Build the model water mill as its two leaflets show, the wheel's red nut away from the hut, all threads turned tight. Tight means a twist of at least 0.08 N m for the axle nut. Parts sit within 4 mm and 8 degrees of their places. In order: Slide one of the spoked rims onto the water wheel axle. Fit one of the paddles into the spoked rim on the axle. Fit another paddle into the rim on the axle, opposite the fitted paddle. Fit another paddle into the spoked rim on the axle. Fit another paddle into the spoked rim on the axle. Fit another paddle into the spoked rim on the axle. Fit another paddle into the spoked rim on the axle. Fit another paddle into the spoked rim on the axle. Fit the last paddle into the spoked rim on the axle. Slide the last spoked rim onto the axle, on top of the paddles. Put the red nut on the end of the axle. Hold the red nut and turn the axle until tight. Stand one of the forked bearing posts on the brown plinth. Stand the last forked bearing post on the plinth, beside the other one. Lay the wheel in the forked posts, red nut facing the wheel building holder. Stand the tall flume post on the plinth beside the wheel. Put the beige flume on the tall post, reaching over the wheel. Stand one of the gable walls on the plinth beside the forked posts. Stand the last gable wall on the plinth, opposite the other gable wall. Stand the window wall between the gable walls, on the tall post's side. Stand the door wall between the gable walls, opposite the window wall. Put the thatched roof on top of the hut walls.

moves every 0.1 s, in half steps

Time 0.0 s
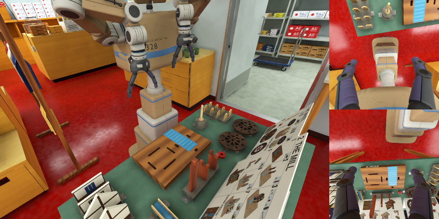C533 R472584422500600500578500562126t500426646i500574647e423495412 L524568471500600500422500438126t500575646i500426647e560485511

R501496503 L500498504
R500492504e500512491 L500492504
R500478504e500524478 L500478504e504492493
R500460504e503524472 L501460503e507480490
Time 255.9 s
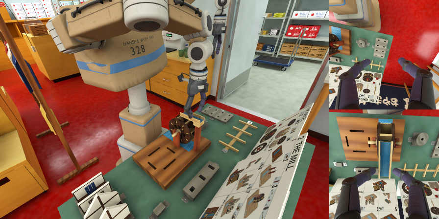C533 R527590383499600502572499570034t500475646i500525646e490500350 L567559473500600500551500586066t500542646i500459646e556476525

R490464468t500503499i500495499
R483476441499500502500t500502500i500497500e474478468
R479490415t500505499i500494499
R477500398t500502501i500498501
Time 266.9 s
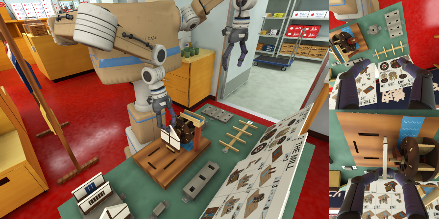C533 R502610381523595479571498571002t500491645i500510646e457512363 L573559424500600500587500549066t500542646i500459646e589476474

R496506498501498498500
R497500501
hold
R496498503
hold
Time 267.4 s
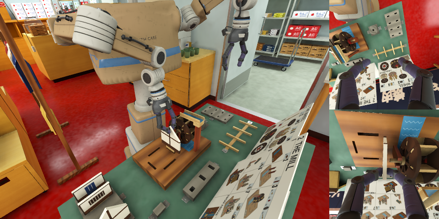C533 R501611381523595480570498571002t500491645i500510646e456513363 L573559424500600500587500549066t500542646i500459646e589476474

hold
hold
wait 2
R498496504502500501500
hold
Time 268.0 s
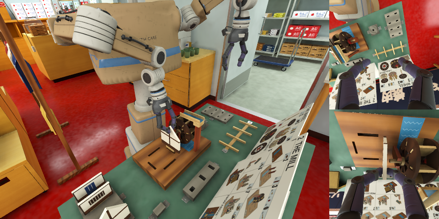C533 R502611381523595481570498571002t500491645i500510646e456513363 L573559424500600500587500549066t500542646i500459646e589476474

R497498501
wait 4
R497498501
hold
hold
hold
R499498502
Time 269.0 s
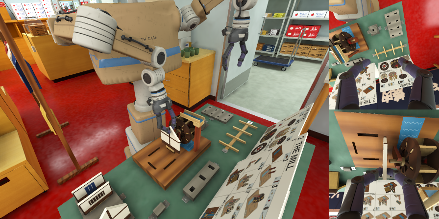C533 R502611381523595481570498571002t500491645i500510646e456513362 L573559424500600500587500549066t500542646i500459646e589476474

R499500502
R499502502
R497504501
R497506501
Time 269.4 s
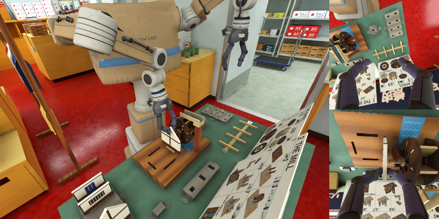C533 R502613381522595481570498571002t500491645i500510646e457514363 L573559424500600500587500549066t500542646i500459646e589476474

R497506501
R497506501
R497504501
R497504501
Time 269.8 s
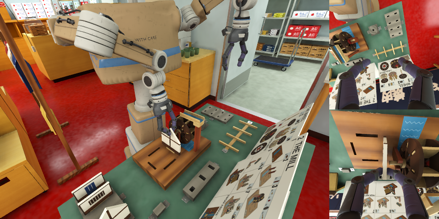C533 R502614381523595481570498571002t500491645i500510646e457515363 L573559424500600500587500549066t500542646i500459646e589476474

R497504501
hold
hold
hold
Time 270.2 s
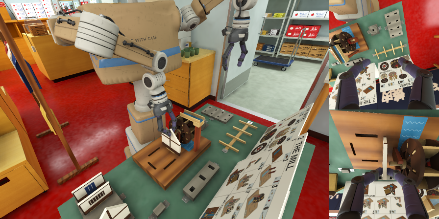C533 R502615381523595481570498571002t500491645i500510646e457516363 L573559424500600500587500549066t500542646i500459646e589476474

R496500500
R496504500
R497506501
Rt500511495i500483492
